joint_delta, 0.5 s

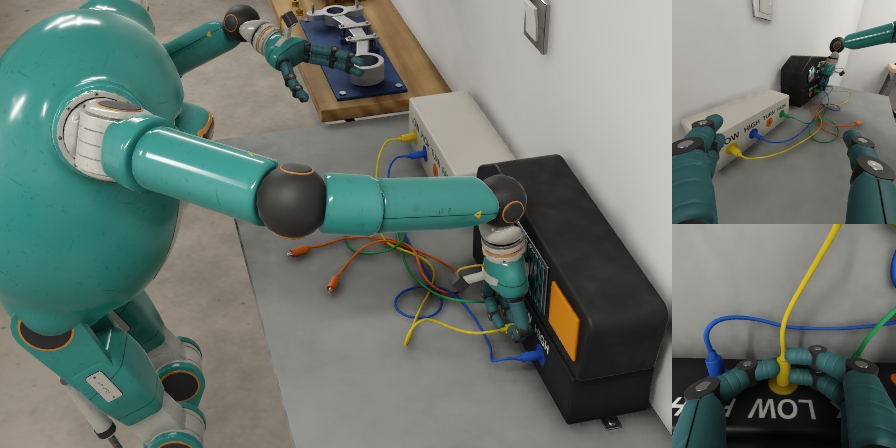R joints 94 69 -85 68 98 -69 -82, 611 -395 34, 11 0 -99, -17 98 -1, 4, tips 0 -12 129, 12 9 130, -12 10 131. L joints 5 45 17 140 -97 48 -113, 412 195 177, 64 -74 -22, -76 -65 -2, 126, tips 0 75 145, 12 -74 147, -12 -74 147. Torso joints 438. Base. Camera 249 -1658 1097, 7 83 -55, 99 -11 -4

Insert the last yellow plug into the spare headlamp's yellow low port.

R500501500502500500501518t500492500i500510501m500508500 B500500500
